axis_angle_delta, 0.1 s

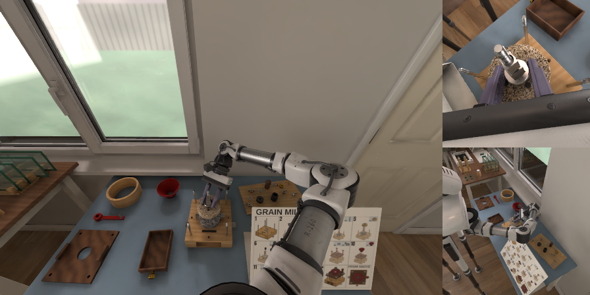R 603 132 178, -67 23 -71, 33 95 0, 36. Base. Camera 256 16 720, 79 15 -60, 18 -98 0

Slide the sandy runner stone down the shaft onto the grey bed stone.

position: 0.1 0.0 -2.7; gripper: 0.0
base: 0.0 0.0 0.0
